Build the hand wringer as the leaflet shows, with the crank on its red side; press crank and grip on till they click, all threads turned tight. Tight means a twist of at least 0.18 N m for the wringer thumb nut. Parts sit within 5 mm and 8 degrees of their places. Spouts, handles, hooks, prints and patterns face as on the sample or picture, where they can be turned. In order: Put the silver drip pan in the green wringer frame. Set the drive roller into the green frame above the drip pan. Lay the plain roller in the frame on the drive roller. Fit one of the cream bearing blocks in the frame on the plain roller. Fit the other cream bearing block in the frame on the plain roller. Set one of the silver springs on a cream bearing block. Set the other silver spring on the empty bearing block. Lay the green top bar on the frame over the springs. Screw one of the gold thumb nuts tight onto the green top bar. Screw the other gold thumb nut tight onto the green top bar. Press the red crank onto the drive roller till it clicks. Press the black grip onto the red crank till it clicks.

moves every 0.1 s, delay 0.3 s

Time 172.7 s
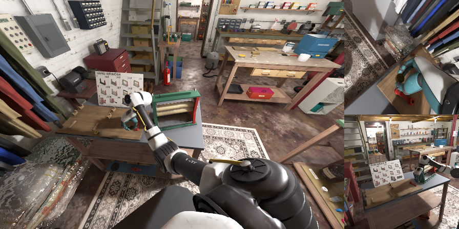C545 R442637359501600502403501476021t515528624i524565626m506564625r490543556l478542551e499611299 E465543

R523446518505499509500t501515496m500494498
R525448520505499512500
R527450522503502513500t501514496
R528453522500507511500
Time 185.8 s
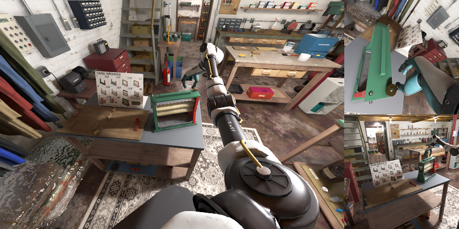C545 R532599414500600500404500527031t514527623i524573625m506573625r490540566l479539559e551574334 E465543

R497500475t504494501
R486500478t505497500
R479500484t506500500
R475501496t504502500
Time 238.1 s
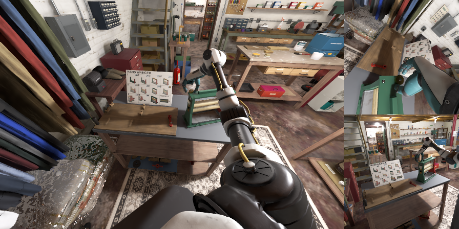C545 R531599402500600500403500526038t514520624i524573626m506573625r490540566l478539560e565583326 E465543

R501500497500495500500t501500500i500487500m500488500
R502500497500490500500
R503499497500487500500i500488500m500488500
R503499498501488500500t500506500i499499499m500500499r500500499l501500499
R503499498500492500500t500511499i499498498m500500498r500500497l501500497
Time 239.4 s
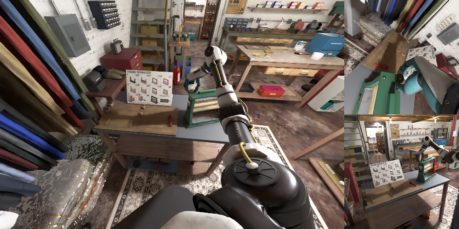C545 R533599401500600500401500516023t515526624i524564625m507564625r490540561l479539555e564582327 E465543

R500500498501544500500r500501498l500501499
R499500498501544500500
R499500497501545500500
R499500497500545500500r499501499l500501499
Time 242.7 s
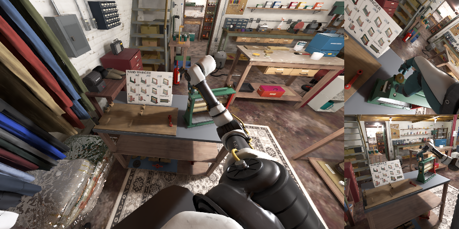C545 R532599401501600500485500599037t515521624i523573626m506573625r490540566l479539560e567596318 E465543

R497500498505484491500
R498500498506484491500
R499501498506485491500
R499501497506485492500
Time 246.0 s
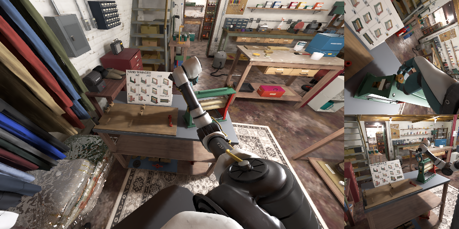C545 R532599401529596503492500600021t511528624i525563625m506564625r490542556l478542551e544603320 E465543

hold
Rt511529489i497486495m499487494
Rt506515496i498493498m500493498
R500499498500501500500t499500500i500499500m501500500
Rt500498500i500502500m500502500
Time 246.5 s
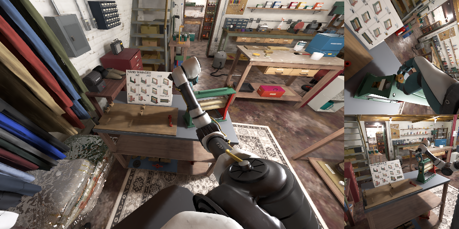C545 R532599401529596502494500600020t512528624i524563625m507564625r490543556l478542551e544603320 E465543

R500500498t500496500i500504500m500504500
Rt502492500i500510500m500509500r500499502l500499501
Rt503494500i499510500m500509500r500498504l500500503
Rt503497500i499506500m500504500r500499503l500499503
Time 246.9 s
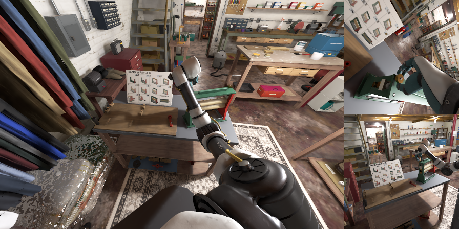C545 R532599401529596502494500600025t511526624i525565626m507566625r490543556l478542551e544603320 E465543

Rt502500500i499501500r500499506l501498506
R500500499500496500500t501501500i500499500m500498500
R500500498500488500500r500499505l500500503
R500499497500481500500i500499500r500500502l500500502
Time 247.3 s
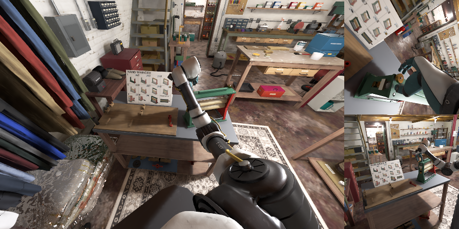C545 R532599401529596502495500600040t514520624i524574626m507574626r490541560l478541554e543603320 E465543

R500499497500479500500r500500502
R500500497500479500500
R499500497500479501500
R499500498500479501500
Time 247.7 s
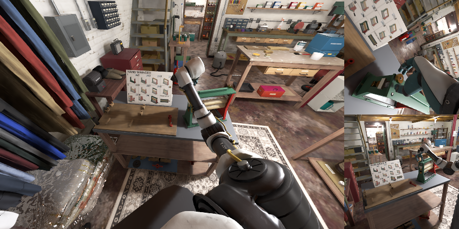C545 R532598401529595507477500597037t514521624i524573626m507573625r490540565l478540559e549603319 E465543

R500500498500479501500
R501500498500479500500
R501500497500479500500
R500500498500483501500
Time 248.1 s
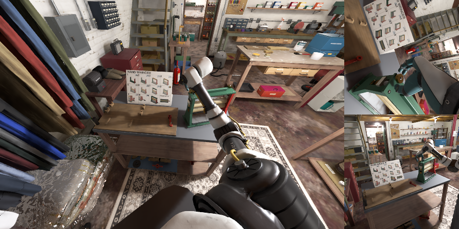C545 R532599401526596514450500587037t515521624i524573626m507573625r490540566l478539559e563600318 E465543

R500501498500491501500
hold
hold
hold
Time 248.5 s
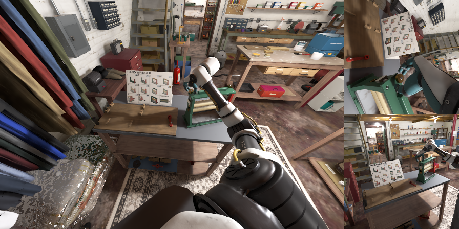C545 R532598401521596520430500572037t514521624i524573626m507573625r490540566l478539559e575593316 E465543

hold
hold
Rt501512500i500489500m500489500
R500500500t501511498i499494499m500495498r500500499
Rt500503500i500495500m500496500r500499500
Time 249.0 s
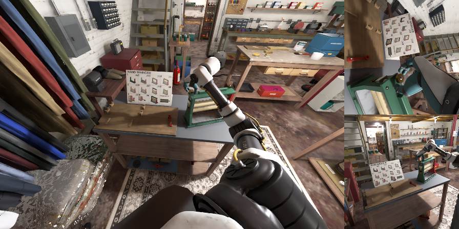C545 R532599401521596520430500571037t514521624i524573626m507573625r490540566l478539559e576592316 E465543

Rt500508498i499494498m499495498r500500499
R499499499t502525492i498486496m499487496r500501498l501500498
Rt503533487i498483494m499484493r500500497
Rm500486494r500500497l501501497
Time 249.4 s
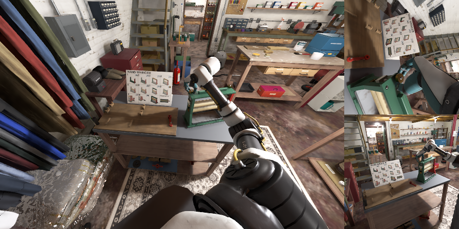C545 R532599401521596520430500571025t515527624i524567625m507567625r490540566l478539559e576592316 E465543

Rt503534486i498483494m500485494r500500497
R499499499501506500500t503537483i497481493m499483492r500500497l501500498
R498499499501513500500t504541480i496478492m499481491r500500497l500500498
R498499500500518500500t504542478i496478491m499480490l500500498
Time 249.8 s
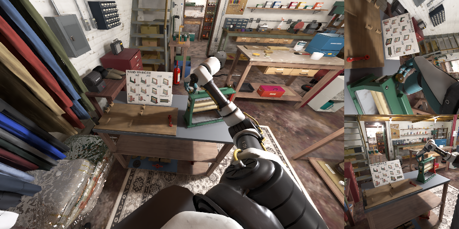C545 R532599401521596520430500571021t516529624i524565625m506564625r490540563l479540557e576592316 E465543

R499499500500519499500r500501497l500500498
R499499500500519499500t507540481i496481493m499482491l500501498
R500499501501519499500t508537483i496483494m500483492r500501498l500501498
R500499501501519500500t510534485i496486495m500484493r500501498l500501498
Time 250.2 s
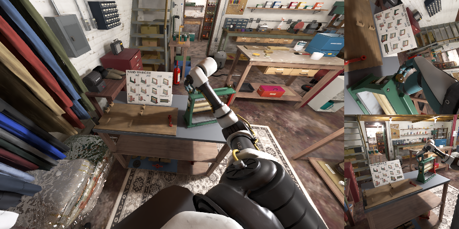C545 R532599401523596516443500582020t512529624i525563625m506564625r490540559l479540554e570596317 E465543

R501499500500519499500t511531488i497488496m499486494
R501499500500519499500t511528490i497491497m499488495r499501499l500501499
R501499500500518499500t512526491i497492497m499489495r499501499
R501499499500513499500t512524492i497492498m499490496
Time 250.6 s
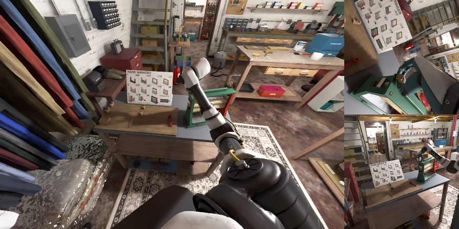C545 R532599402526596512462499593020t509528624i525561625m507564625r490541557l478541552e559601318 E465543

Rt513524492i498493498r500501500
Rt514529489i498491497m499488495
Rt514531488i497489496m499487495
Rt515533487i497488496m499486494
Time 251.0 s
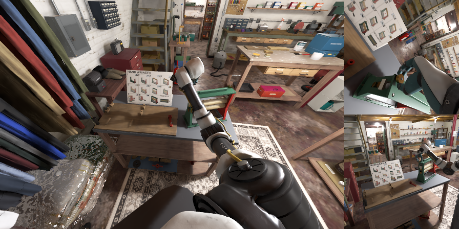C545 R532599401529596505483500599021t509528624i524562625m506565625r490542556l478542551e549603319 E465543

Rt515534485i497487495m499485493
Rt516535485i497486495
Rt509519495i498493498m500492497
Rt499500500i499500500m500500501
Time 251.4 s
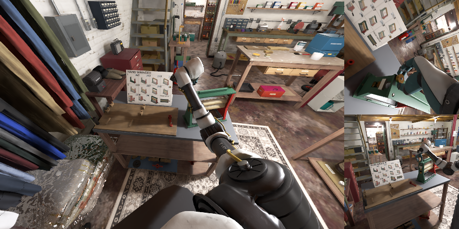C545 R532599401529596505483500599020t510528624i524562625m506564624r490543556l478542551e548603319 E465543

Rt500498500i500502500m500502500
Rt501496500i500504500m499504500
Rt503492500i500509501m500509500r500499502l500499501
Rt504494500i499510500r500500504l501498505
Rt504497500i499507500m500503500r500499503l500499503
Rt503501500i499502500r500498506l501498505
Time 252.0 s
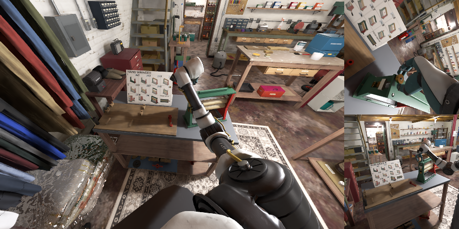C545 R532599401529596505484500599026t509525624i525565625m506567625r490543556l478542551e548603319 E465543

R499500499500496500500m500499500r500498505l501499504
R500499498500489500500t501501500i500499500r500499505
R500499497500483500500r500500502l500500502
R501499497500481500500r500500502
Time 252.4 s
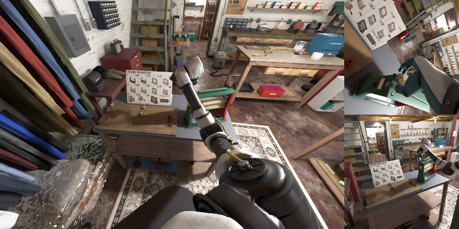C545 R532599401529596505484500599039t514520624i524574625m506573625r490541561l478540555e547603320 E465543

R500500497500481500500r500500501l500500501
R500500498500481501500
R500500498500481501500
R500501498500481500500
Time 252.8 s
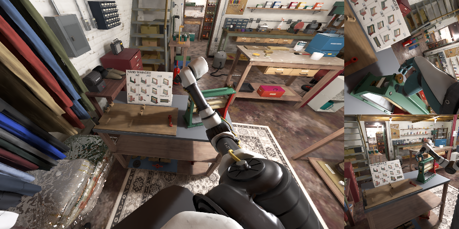C545 R532598401528595510466500594037t514521624i524573625m506573625r490540565l479539559e556602319 E465543

R500501498501485500500
hold
R499500498500498501500
hold
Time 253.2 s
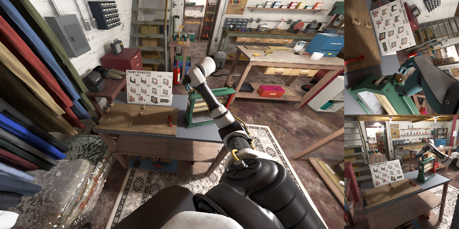C545 R532599401525595517443500582037t514521624i524573625m506573625r490540566l479539559e568597317 E465543

hold
hold
hold
Rt501512500i500489500m500489500
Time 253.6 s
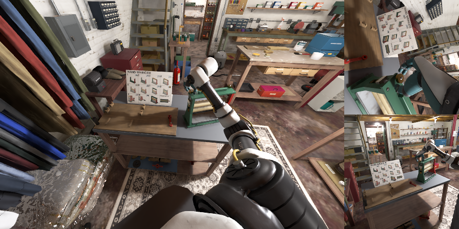C545 R532599401523596519437500578037t514521624i524573625m506573625r490540566l479539559e572595317 E465543

R500500499t501510498i500496499m500496499r500500499
Rt500503500i500497500m500497500r500500501
R500499499t500504499i500498500m500498500r500500501
Rt502522494i499488498m499489497r500500498l500500498
Rt504537484i498481493m499482492
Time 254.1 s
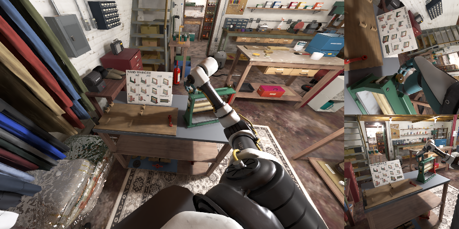C545 R532599401523596518437500578025t515526624i524566625m507567625r490540566l479539559e572595317 E465543

R500500499t505543479i497478492m499480490r500500497l501500497
Rr500500497
Rt504542479i496478492m499480491r500500497l501501498
Ri496478491r500500497l501501498
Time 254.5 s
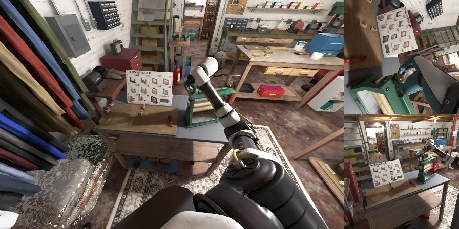C545 R532599401523596518437500578022t516528624i524565625m506565625r490540564l478539558e572595317 E465543

Rr500500497l500500498
Rt503541479l500500498
Rt503539481i496479492m500481491r500501497l500500498
Rt502538482m500482492l500501498
R499500500500503500500i497480493m500483492
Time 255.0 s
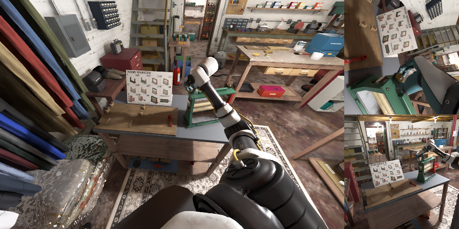C545 R532599401523596518437500578020t517529624i524565625m505564625r490540561l479540555e572595317 E465543

R499500500500510500500t502537483r499501498l500501499
R499500500500515500500t502536484i497481493l500501499
R498500500500518499500t502535484i496482493m499484492r500501499
R499500501500519499500t503533486i496483494m499484493r500502499
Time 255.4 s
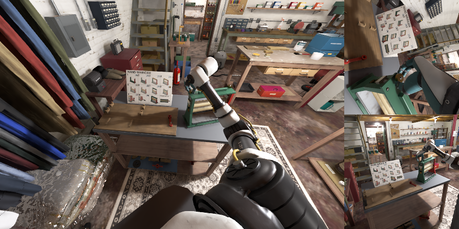C545 R532599401523596518440500580021t516529624i525565625m506564625r490541557l479541552e572595317 E465543

R499500501501519499500i496484494m499485493
R500499500501519500500i496486495
R501499500500519500500t508533486i497487495
R502499501500519499500t511534486
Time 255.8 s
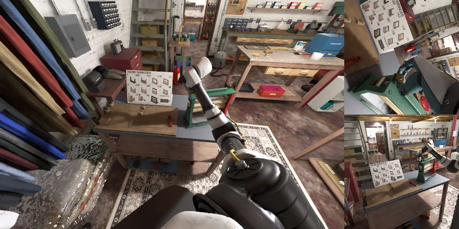C545 R532599401526596512457500590020t512528624i525563625m506564625r490542556l478542551e561600318 E465543

R502499500500520499500
R501498499500516499500t514536484i497487495m500484493
R502498499500509499500
Rt517535485i497488496
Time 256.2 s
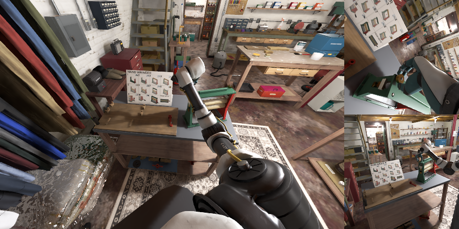C545 R532599402528596505483500599019t507528623i524561624m506564624r490543556l478542551e550603319 E465543

R502498498
Rt518535485
R502498498500502499500t519534486m499485494
Rt519533486i497489496
Rt515525492i497492498m499489496
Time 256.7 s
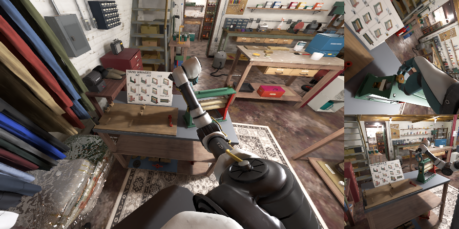C545 R532599401529596502493500600019t506529623i525561624m507564624r490543556l478542551e545603320 E465543

Rt504509498i499497499m499496499
Rt499499500i500501500m500501500
Rt499497500i500503500m500503500
Rt500495500i500505500m500504500
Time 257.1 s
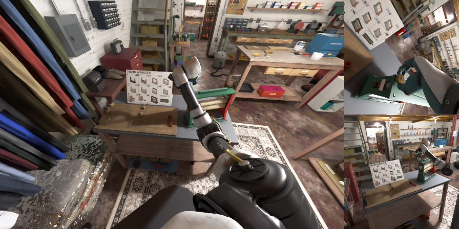C545 R532599401529596502493500600020t508528624i525561624m507565625r490543556l478542551e544603320 E465543

Rt504491500i500511501m499509500r500498504l500498504
Rt506494500i499511500m499505500l500499503
R499501499t506498500i498506500r500498507l501498505
Ri499500500r500500504l500500503
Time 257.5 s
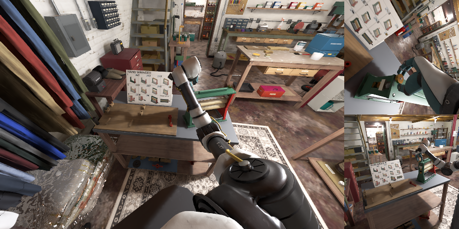C545 R532598401529596502494500600025t507525624i525564624m507567625r490543556l478542551e544603320 E465543

Rr500500504l500500503
Rt501501501i500499501l500500502
Rr500500502
Rt501501500r500500502l501500501
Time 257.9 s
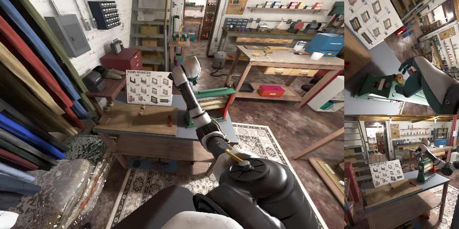C545 R532599402529596502495500600039t514520624i524574625m506573625r490541562l478540556e543603320 E465543

Rl501500501
Rr500499501
hold
Rt500499500i500501500m500501500l500499501
hold
R500496498
R500488498
R495483499
R486483500498500500500
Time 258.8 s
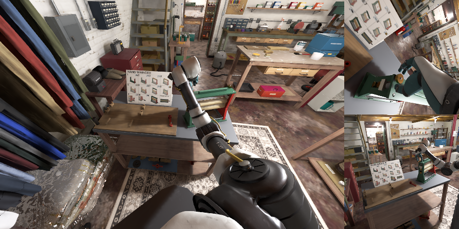C545 R532599402529596502495500600038t515521624i524574626m506574625r490540566l479539560e543603320 E465543

R475495501496500499500
R466512502496499499500
R464530501496499499500
R469542501496499499500
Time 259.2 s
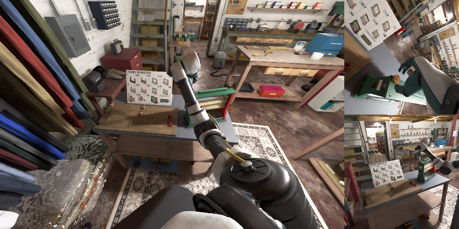C545 R530593402529596501495501600039t515520624i524574626m506574625r490540566l479539560e539600323 E465543

R474547501496499499500
R477549501497499500500
R477550500497500500500
R477551500498500500500
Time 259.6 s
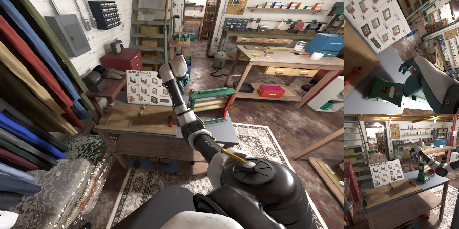C545 R518602402531595495494507600039t515520624i524574626m506574625r490540566l479539560e526602321 E465543

R478551500498500499500
R480552500498499500500
R482550500498499500500
R485547500498499500500
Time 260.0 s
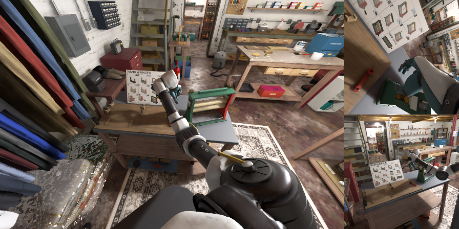C545 R508622403531594491493512599039t515520624i524574626m506574625r490540566l479539560e520606315 E465543

R488538500
R491528499
R494516499500500500500
R498507499
